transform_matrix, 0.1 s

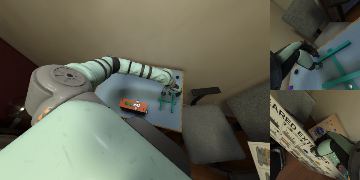R 253 -519 422, -29 41 -87, 50 -71 -50, 0, tips 13 34 103, 18 43 105, 4 43 104. L 459 48 58, -1 0 -100, -57 82 0, 29, tips 13 -19 104, 20 -60 105, 6 -60 105. Base. Head 39 58. Camera 79 42 674, 35 33 -87, 63 -77 -4
right matrix: 0.817 0.500 -0.288 0.253 0.577 -0.706 0.410 -0.519 0.002 -0.501 -0.865 0.422; gripper: 0.000; thumb: 0.013 0.034 0.103; index: 0.018 0.043 0.105; middle: 0.004 0.043 0.104
left matrix: -0.819 -0.573 -0.010 0.459 -0.573 0.820 -0.002 0.048 0.009 0.004 -1.000 0.058; gripper: 0.029; thumb: 0.013 -0.019 0.104; index: 0.020 -0.060 0.105; middle: 0.006 -0.060 0.105
base: 0.000 0.000 0.000
head: 0.685 1.015

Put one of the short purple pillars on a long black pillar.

right matrix: 0.817 0.499 -0.289 0.253 0.577 -0.705 0.413 -0.519 0.003 -0.504 -0.864 0.423; thumb: 0.017 0.069 0.080; index: 0.015 0.020 0.092; middle: 0.005 0.028 0.095
left matrix: -0.595 -0.803 0.003 0.478 -0.803 0.595 -0.003 0.034 0.001 -0.004 -1.000 0.050; thumb: 0.013 -0.018 0.104; index: 0.020 -0.060 0.106
